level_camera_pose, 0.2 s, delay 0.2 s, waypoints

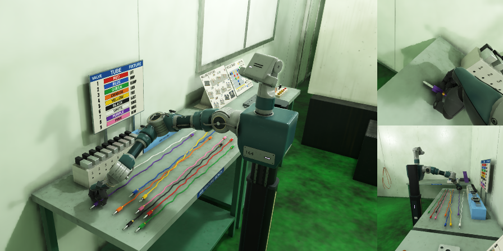R -375 976 1237, -6 99 -8, -87 -1 50, 3, tips 18 33 106, 18 59 107, 6 43 73, -10 40 65, -22 39 59. Base. Camera 979, 2 42 91, 100 -4 0
R406744559494599492413499550003t500500500i500500500m500500500r500500500l500500500 B500500500

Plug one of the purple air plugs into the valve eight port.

R408735562492599492427500569000t500505498i501495498m500500496r500501497l501501497
